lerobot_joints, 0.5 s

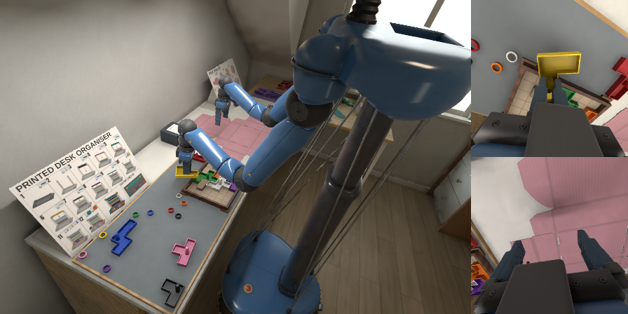R joints 16 23 86 0 -110 -16, 551 -351 139, 0 0 -100, 0 -100 0, 94. L joints -16 15 93 0 -107 33, 505 94 103, 0 0 -100, 29 -96 1, 13. Torso joints 745. Base. Camera 51 830 869, 24 -75 -61, -91 -39 12
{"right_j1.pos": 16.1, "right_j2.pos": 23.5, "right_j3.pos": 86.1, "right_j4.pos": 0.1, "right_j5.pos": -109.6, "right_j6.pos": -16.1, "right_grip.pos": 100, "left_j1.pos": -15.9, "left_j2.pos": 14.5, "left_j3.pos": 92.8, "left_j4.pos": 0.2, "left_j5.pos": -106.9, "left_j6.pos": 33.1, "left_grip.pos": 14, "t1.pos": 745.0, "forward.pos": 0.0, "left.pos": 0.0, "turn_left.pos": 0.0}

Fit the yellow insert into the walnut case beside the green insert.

{"right_j1.pos": 16.1, "right_j2.pos": 23.5, "right_j3.pos": 86.0, "right_j4.pos": 0.0, "right_j5.pos": -109.5, "right_j6.pos": -16.1, "right_grip.pos": 100, "left_j1.pos": -14.5, "left_j2.pos": 3.2, "left_j3.pos": 105.5, "left_j4.pos": -0.1, "left_j5.pos": -108.8, "left_j6.pos": 2.1, "left_grip.pos": 0, "t1.pos": 745.1, "forward.pos": 0.0, "left.pos": 0.0, "turn_left.pos": 0.0}
